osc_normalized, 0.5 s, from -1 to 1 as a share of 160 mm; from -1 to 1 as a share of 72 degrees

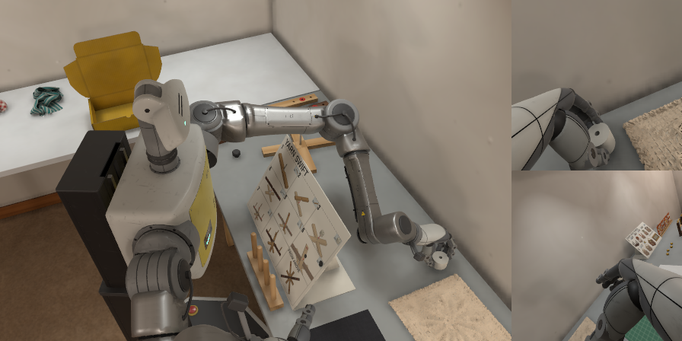R 423 -370 456, 53 73 -43, 81 -59 0, 104, tips 9 -10 133, 25 112 135, 7 113 135, -11 113 131. L 759 75 34, 30 -7 -95, -83 -50 -23, 35, tips 14 -24 134, 25 -76 136, 6 -76 135, -11 -70 131. Base. Camera 351 -711 1125, -10 72 -69, 100 8 -6

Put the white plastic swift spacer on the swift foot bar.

[0.000, 0.000, 0.000, 0.000, 0.000, 0.000, -1.00, 0.000, 0.000, 0.000, 0.000, 0.000, 0.000, 0.000, 0.000, 0.000, 0.000, 0.000, 0.000, -0.074, 0.304, 0.499, -0.003, 0.007, 0.068, 0.61, 0.005, -0.063, -0.017, -0.002, 0.028, -0.007, -0.001, 0.014, 0.000, 0.000, 0.000, 0.000, 0.000, 0.000, 0.000]
